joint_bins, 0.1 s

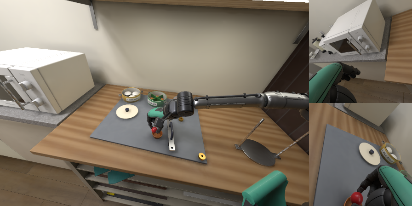R joints 120 70 -123 130 60 -47 47, 454 -175 67, 1 0 -100, 90 43 1, 12, tips 15 27 125, 15 64 125, 7 44 68, -9 41 61, -21 40 55. L joints 99 84 -52 124 84 -97 46, 418 331 314, 0 0 -100, -98 -17 0, 96, tips 15 12 123, 21 -106 124, 4 -106 125, -13 -107 122, -28 -104 102. Torso joints 224. Base. Camera 150 -34 460, 74 -32 -59, -36 -93 5

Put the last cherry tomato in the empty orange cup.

128 129 128 128 128 128 127 0 128 128 128 128 128 128 128 128 128 128 128 128 128 128 128 128 128 128 128 128 128 128 255 128 128 128 128 128 128 128 128 128 128 128 128 128 128 128 128 128 128 128
